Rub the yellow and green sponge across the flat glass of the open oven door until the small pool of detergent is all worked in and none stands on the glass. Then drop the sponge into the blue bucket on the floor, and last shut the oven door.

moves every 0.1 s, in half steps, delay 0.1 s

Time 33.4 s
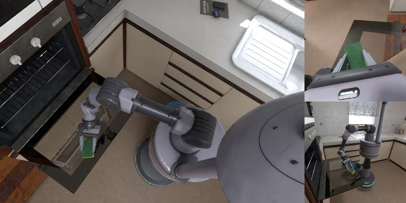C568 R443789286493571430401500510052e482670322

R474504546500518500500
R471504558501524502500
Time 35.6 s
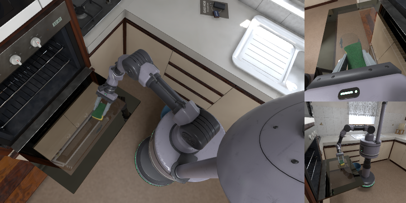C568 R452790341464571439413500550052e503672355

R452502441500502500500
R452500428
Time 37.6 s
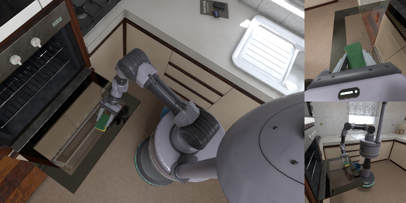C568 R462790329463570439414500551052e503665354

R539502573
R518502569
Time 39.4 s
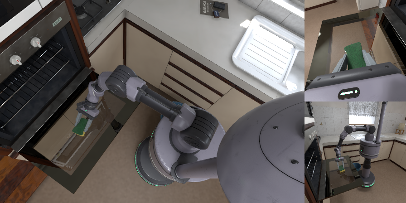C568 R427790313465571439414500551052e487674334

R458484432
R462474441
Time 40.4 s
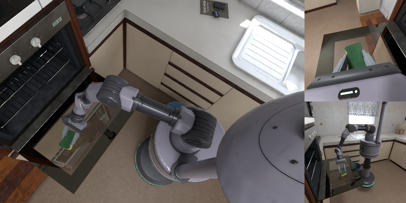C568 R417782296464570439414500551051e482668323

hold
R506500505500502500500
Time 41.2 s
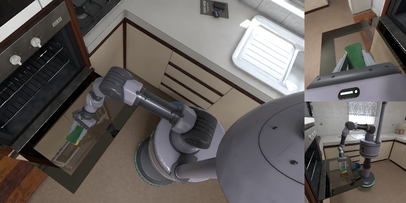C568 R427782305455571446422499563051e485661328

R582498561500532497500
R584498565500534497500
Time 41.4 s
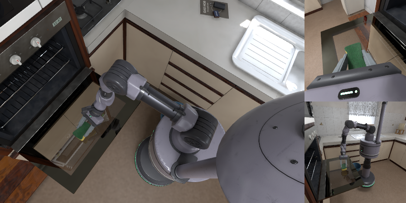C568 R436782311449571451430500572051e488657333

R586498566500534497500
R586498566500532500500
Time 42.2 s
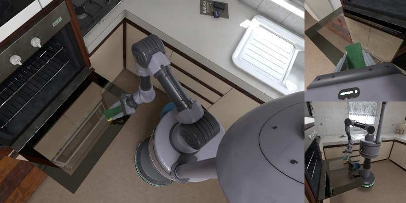C568 R478780341432571484477500597051e517653363

R598502550499532498500
R597502548500532500500
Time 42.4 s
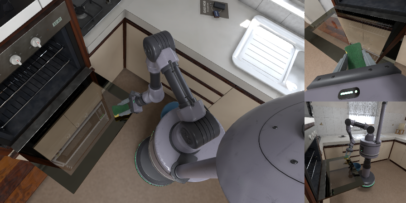C568 R486780345431572490486500599051e522653366

R598502550502532499500
R600502548500532497500
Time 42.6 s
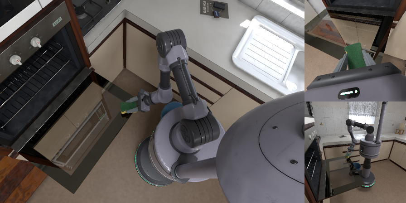C568 R497780350430571498498500600051e534655372

R601502547499532498500
R601502547500532500500
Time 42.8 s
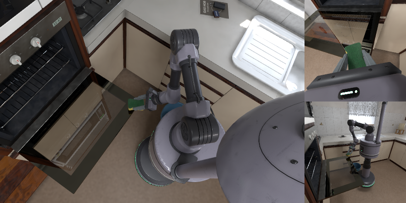C568 R508781355431572507510500600051e548656376

R599506547500532500500
R596516543499532498500
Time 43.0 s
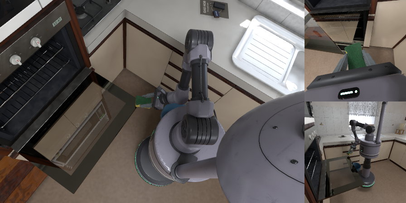C568 R519781360432571515521500598051e563657377

R594526540500532497500
R592538537500530497500
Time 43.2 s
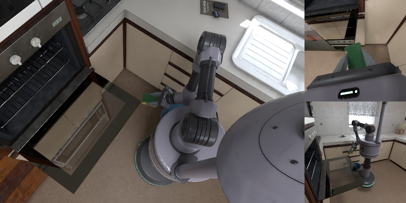C568 R532784365435572525536500593051e583660376

R588550532499530498500
R584562527499530498500
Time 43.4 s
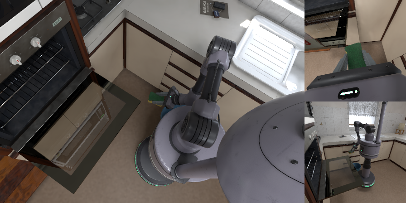C568 R539787368437572530543500590051e588662374

R582570524500530497500
R581576523499530496500
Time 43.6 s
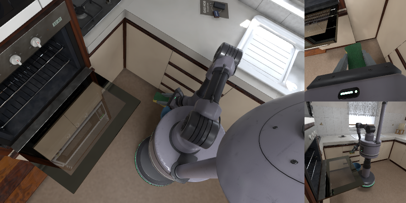C568 R548794371441572536553501585051e598668371

R581578520499530496500
R581578520498530497500
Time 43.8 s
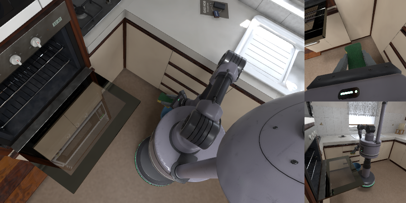C568 R557803373445572542562501579051e606676368

R581578520498530497500
R581580520499530496500
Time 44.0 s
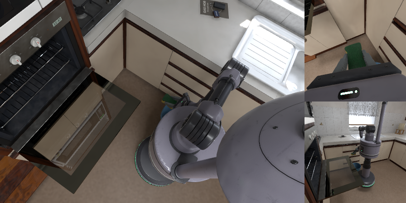C568 R565811375450573548570501571051e612684363

R581580520499530496500
R581578520498528497500
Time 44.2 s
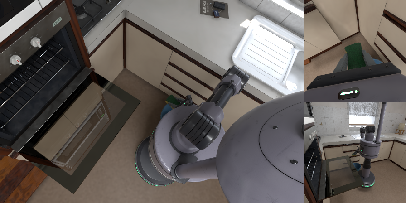C568 R576822377458573554579501561051e619695356

R580576518498528497500
R576572516499528496500
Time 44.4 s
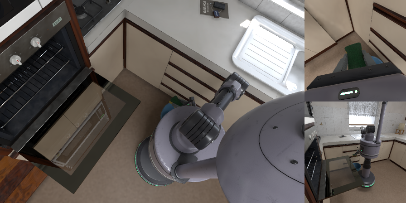C568 R583828379462573556583501556051e620698354

R568564515500526497500
R555554511499520498500
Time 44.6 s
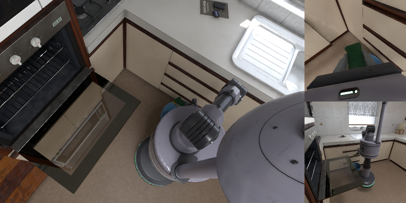C568 R591836380468573560588501547051e621705349

R544542510498516497500
R530528508498512497500
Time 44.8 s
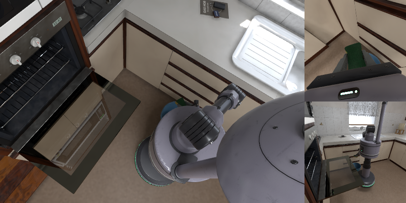C568 R596841381471574561591501541051e622710345

R518518504499508498500
R510510503
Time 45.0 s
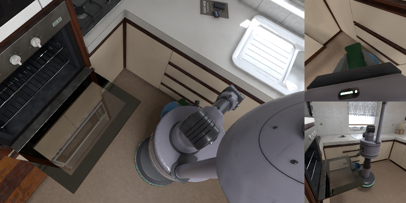C568 R599843382474574562593501538051e621713344

R504504502
hold
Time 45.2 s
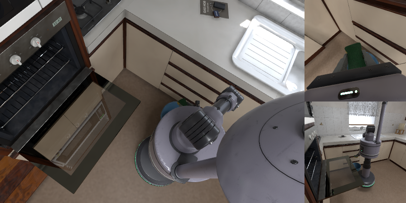C568 R600844382475574562593501537051e621714343

hold
hold
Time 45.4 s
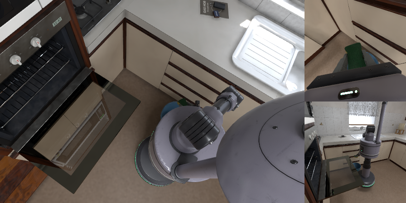C568 R600844382475574562593500537051e621714344

R500504500
R500514500e500516500
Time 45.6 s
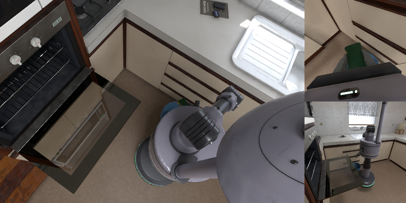C568 R600844382475574562593500537051e621714344

R500526500e501526502
R500536500e501536502
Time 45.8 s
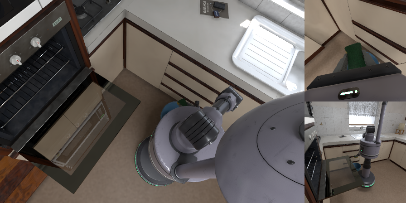C568 R600847382475574562593500537051e621716343

R500544500e499544498
R500552500e495552496
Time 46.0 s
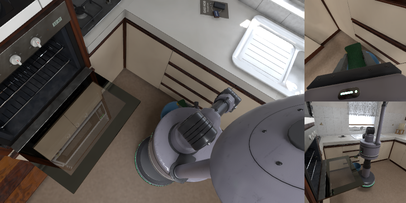C568 R600852382475574562593500537051e621722343

R500548500e496548498
R500540500e500540500
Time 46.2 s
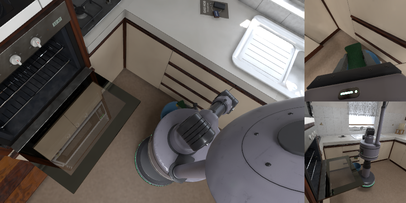C568 R600857382475574562593501537051e620725343

R500538500e500538500
R500538500e500538500
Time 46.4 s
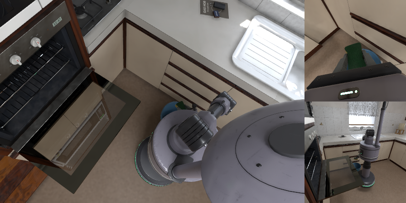C568 R600861382475574562593500537051e620730343

R500536500e501536502
R500538500e501538502
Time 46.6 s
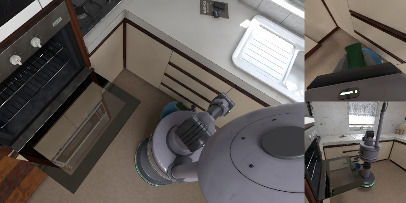C568 R600865382475574562593500537051e620734343

R500542500e500542500
R500544500e499544498
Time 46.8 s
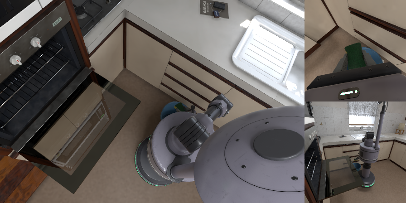C568 R600870382475574562593500537051e620738343

R502540499e500540500
R502538499e500538500
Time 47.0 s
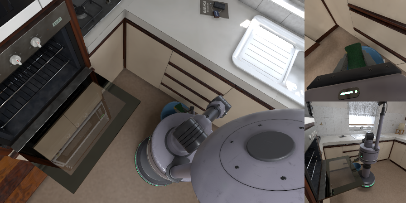C568 R600876382475574562593500537051e620745343

R500536500e501536502
R500540500e498540501
